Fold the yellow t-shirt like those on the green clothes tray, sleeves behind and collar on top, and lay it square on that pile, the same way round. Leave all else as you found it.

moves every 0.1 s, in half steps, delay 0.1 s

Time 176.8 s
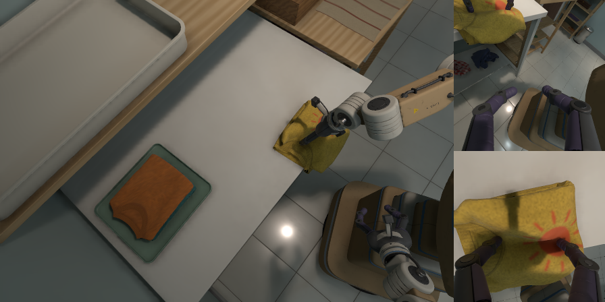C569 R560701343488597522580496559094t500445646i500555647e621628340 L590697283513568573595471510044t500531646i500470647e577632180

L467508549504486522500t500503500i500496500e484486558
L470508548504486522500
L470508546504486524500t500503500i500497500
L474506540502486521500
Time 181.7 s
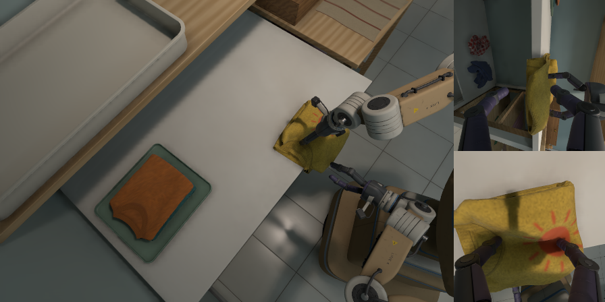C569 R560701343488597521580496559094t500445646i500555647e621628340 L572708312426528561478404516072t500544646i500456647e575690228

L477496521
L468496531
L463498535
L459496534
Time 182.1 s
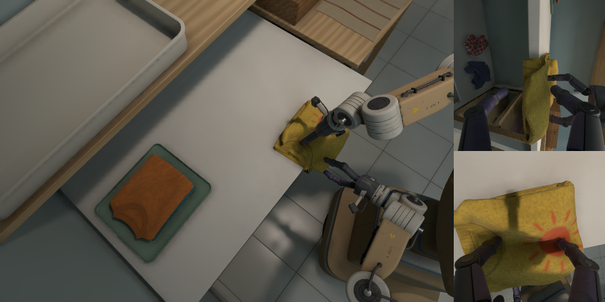C569 R560701343488597522580496559094t500445646i500555647e621628340 L565708318426527561478404516072t500544646i500456647e573681233

L462496533
L467494528
L473494521
L483492516
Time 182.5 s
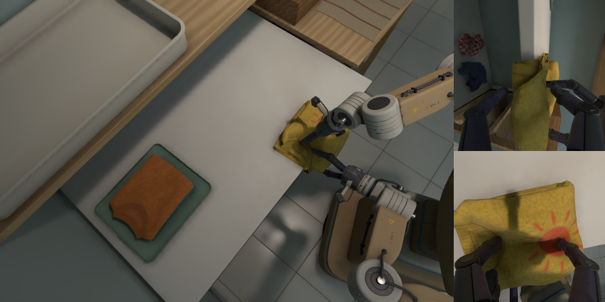C569 R560701343488597521580496559094t500445646i500555647e621628340 L557708325426527561478404516072t500544646i500456647e572667238

L489492509
L497490503
L502486499t500499500i500502500
L510486494t500495500i500507500
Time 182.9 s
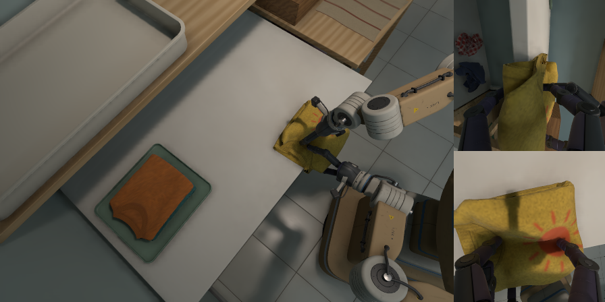C569 R560701343488597521580496559094t500444646i500555647e621628340 L556706326426528561478404516072t500544646i500456647e572665238

L513488489t500497500i500503500
L516490488t500492500i500510499
L516488488t500499500i500501500
L515486490t500496500i500507500
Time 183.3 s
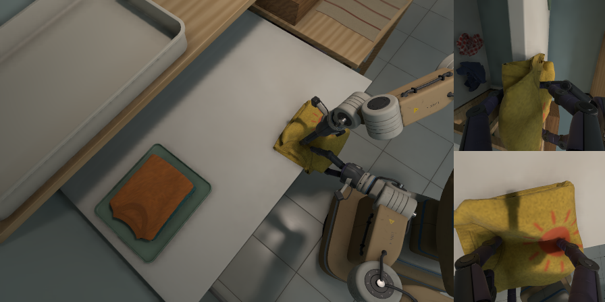C569 R560701343488597521580496559094t500444646i500555647e621628340 L558705324426528561477404516058t500538646i500463646e572671236

L513484491t500499500i500501500
L510484494t500499500i500499500
L509484496i500501500
L507484496t500496499i500507499
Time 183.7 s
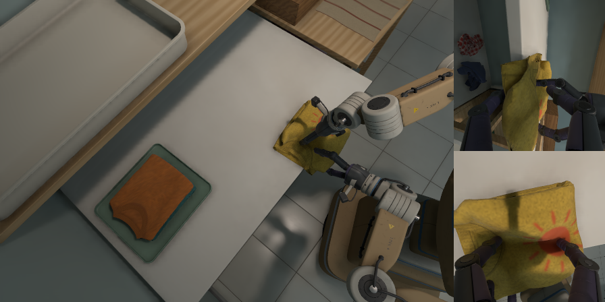C569 R560701343488597521580496559094t500444646i500555647e621628340 L560702323426528561477404516057t500537646i500464646e573677234

L505484497t500496500i500503500
L505486497t500492499i500511498
L505488497t500500501i500500501
Lt500501501i500498501
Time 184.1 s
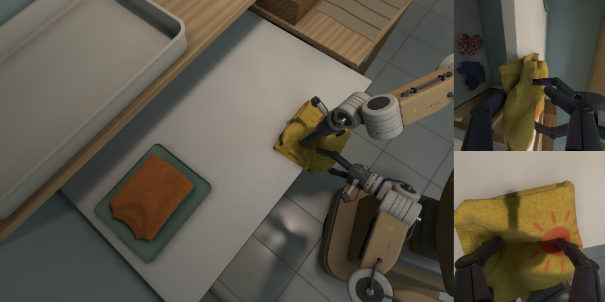C569 R560701343488597521580496559094t500444646i500555647e621628340 L560700322426528561477404516043t500531645i500472646e573681234

Lt500502501
hold
Rt500501500
hold
Lt500499500i500502500
Rt500499500 Lt500495499i500508499
Rt500499500 L502498499t500495500i500505500
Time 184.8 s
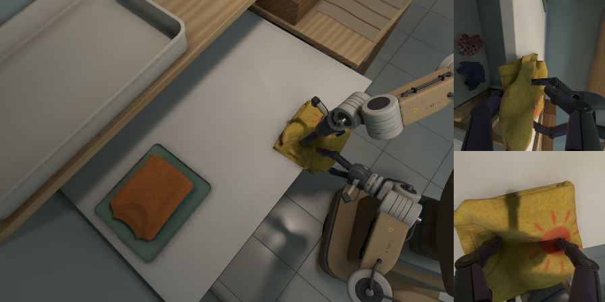C569 R560701343488597521580496559094t500445646i500555647e621628340 L560700322426528561478404516047t500532646i500469647e573681234

L502500501t500490498i500514497
Lt500496500i500503500
L501498502t500493498i500511497
L499498502t500499501i500500501
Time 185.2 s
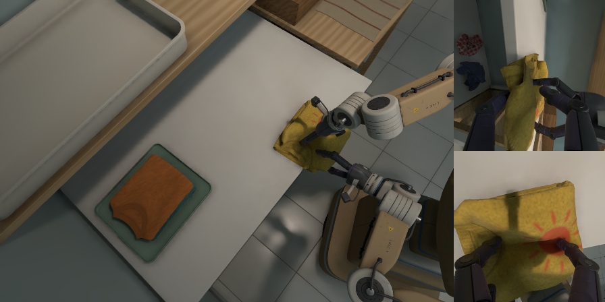C569 R560701343488597521580496559094t500444646i500555647e621628340 L560700322426527561478404516032t500525645i500477646e573680234

L499500502t500495499i500507498
L499500502t500498501i500499502
L499498502t500494499i500509498
L499498502t500498501i500501502
